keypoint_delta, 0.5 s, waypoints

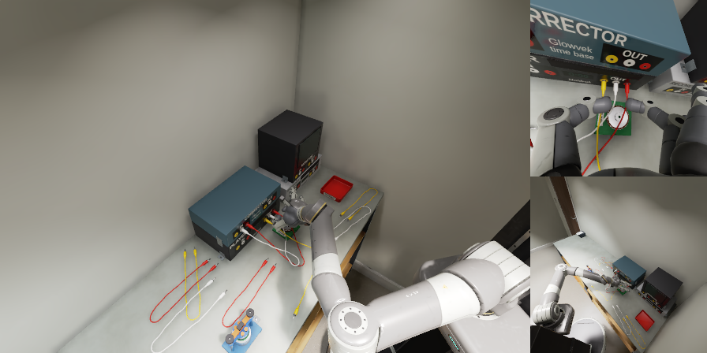R 63 897 760, -44 68 59, 60 -26 75, 20, tips 0 -23 157, 30 120 161, 0 21 160, -30 120 160. Base. Camera 1017, 0 67 75, 100 1 0

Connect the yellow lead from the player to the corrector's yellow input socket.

R570441446487522407450533416t500500500i500505496m500500500r500504497 B500500500
